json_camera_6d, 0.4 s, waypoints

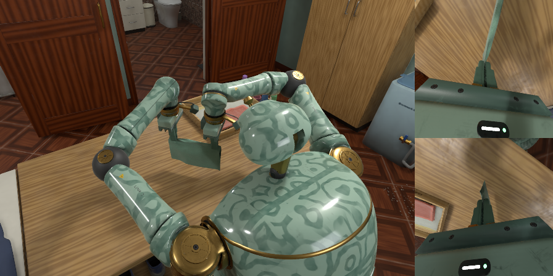R 27 25 934, 2 72 69, -30 66 -69, 2. L -124 -5 967, 2 71 70, -29 67 -68, 2. Base. Camera 795, 0 -77 -64
{"right": {"position": [0.027, 0.025, 0.934], "rotation": [0.955, 0.191, -0.229, -0.297, 0.662, -0.688], "gripper": 0.002}, "left": {"position": [-0.124, -0.005, 0.967], "rotation": [0.957, 0.189, -0.222, -0.291, 0.673, -0.680], "gripper": 0.002}, "base": [0.000, 0.000, 0.000]}

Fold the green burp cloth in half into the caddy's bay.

{"right": {"position": [0.029, 0.005, 0.955], "rotation": [0.994, 0.066, -0.084, -0.105, 0.719, -0.687], "gripper": 0.000}, "left": {"position": [-0.129, -0.006, 0.965], "rotation": [0.994, 0.069, -0.080, -0.105, 0.723, -0.683], "gripper": 0.000}, "base": [0.000, 0.000, 0.000]}
